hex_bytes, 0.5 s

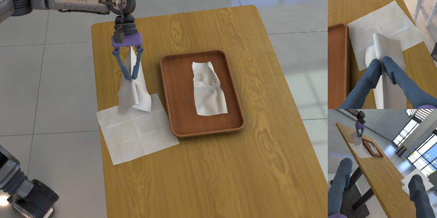R -401 746 39, 61 7 79, 74 -40 -54, 100. L -101 944 701, 10 67 -74, -99 -1 -14, 2. Camera 1769, 0 85 53, 100 0 0

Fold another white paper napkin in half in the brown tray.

80080080080080080000089B59789080D7D780EF4A
